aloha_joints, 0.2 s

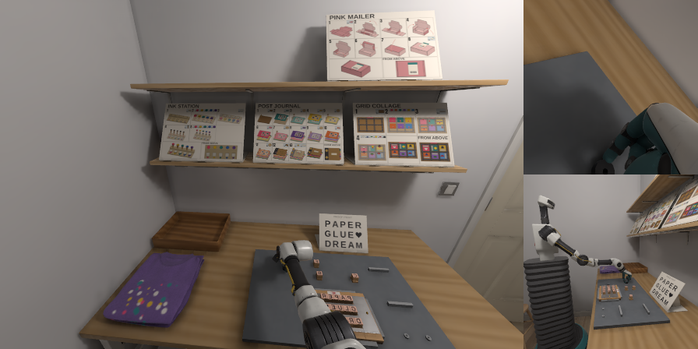R joints 42 7 46 11 -51 -10, 649 -297 34, 0 0 -100, 100 5 0, 9, tips 15 29 124, 16 63 126, 7 44 69, -9 40 61, -21 39 54. Torso joints 456. Base. Camera 82 -28 757, 90 -24 -37, -26 -96 0
[0.725, 0.126, 0.795, 0.193, -0.884, -0.175, 0.10, 0.015, 0.029, 0.124, 0.016, 0.063, 0.126, 0.007, 0.044, 0.069, -0.009, 0.040, 0.061, -0.021, 0.039, 0.054, 0.456, 0.000, 0.000, 0.000]

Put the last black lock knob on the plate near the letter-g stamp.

[0.713, 0.130, 0.866, 0.190, -0.940, -0.163, 0.00, 0.016, 0.035, 0.122, 0.016, 0.057, 0.124, 0.007, 0.044, 0.067, -0.010, 0.040, 0.060, -0.021, 0.040, 0.053, 0.456, 0.000, 0.000, 0.000]
